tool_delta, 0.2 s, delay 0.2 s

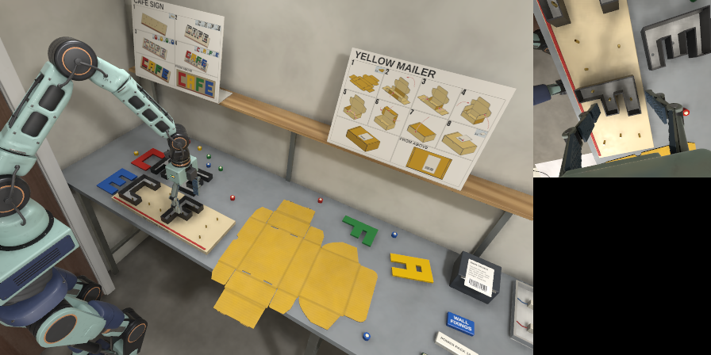R -248 904 884, 0 100 1, 49 -1 87, 98. Base. Camera 1760, 3 66 75, 100 -5 0

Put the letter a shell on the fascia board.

R575551501501500450505 B500500500
